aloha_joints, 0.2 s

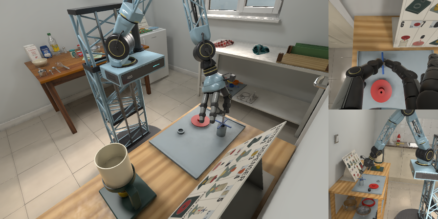R joints -37 31 -29 129 -35 -7 147, 676 89 938, 50 -5 -87, -11 -99 0, 3, tips 0 -13 175, 30 120 161, 0 13 177, -30 120 161. Torso joints 527. Camera 935 -530 1418, -59 55 -59, 72 69 -7
[-0.647, 0.544, -0.506, 2.260, -0.606, -0.124, 2.572, 0.02, 0.000, -0.013, 0.175, 0.030, 0.120, 0.161, 0.000, 0.013, 0.177, -0.030, 0.120, 0.161, 0.527]

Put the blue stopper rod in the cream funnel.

[-0.580, 0.438, -0.424, 2.252, -0.629, -0.013, 2.551, 0.00, 0.000, -0.005, 0.171, 0.030, 0.112, 0.167, 0.000, -0.001, 0.171, -0.030, 0.112, 0.167, 0.527]
